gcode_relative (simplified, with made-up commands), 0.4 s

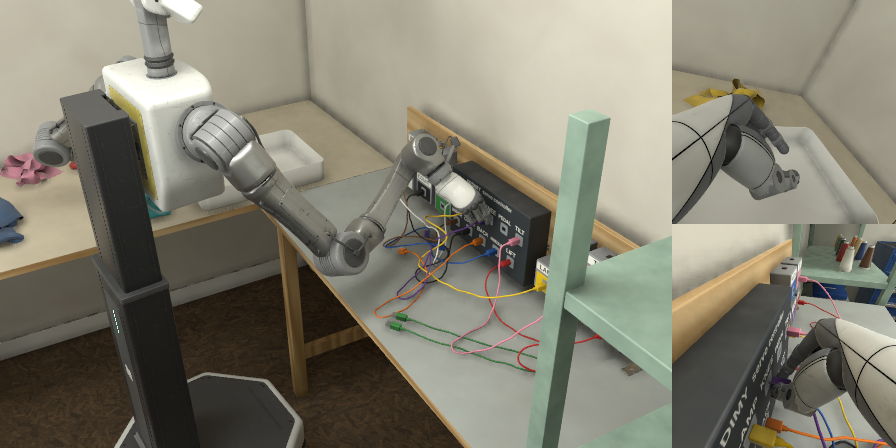R 678 -396 956, 52 -9 -85, -17 -99 -1, 0, tips 17 42 133, 17 65 136, 7 49 68, -12 47 60. L 379 422 981, 83 -22 -50, -26 -97 0, 13, tips 15 -30 134, 16 -71 135, 7 -47 80, -11 -43 71. Base. Camera -465 -1556 1916, 45 73 -52, 84 -54 -4

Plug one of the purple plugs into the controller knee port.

T1 G91 G1 X-2.1 Y0.9 Z0.9
T1 M100 (thumb) 4.2 1.1 -2.4
T1 M100 (index) 0.2 1.9 4.0
T2 G91 G1 X0.0 Y0.0 Z0.0 A0.0 B0.0 C0.0 S13.0
